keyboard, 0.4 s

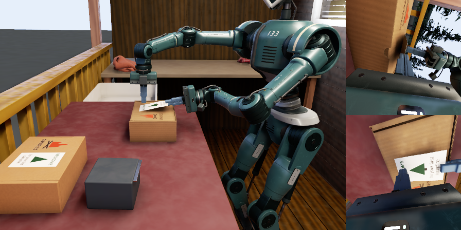R -121 351 1204, -1 100 -1, 100 1 5, 0. L -16 361 1200, -98 17 -5, -17 -99 -2, 0. Base. Camera 476, 0 33 94, 100 -1 0

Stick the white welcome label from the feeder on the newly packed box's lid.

R> a1 f18 s6 L> f10 x1
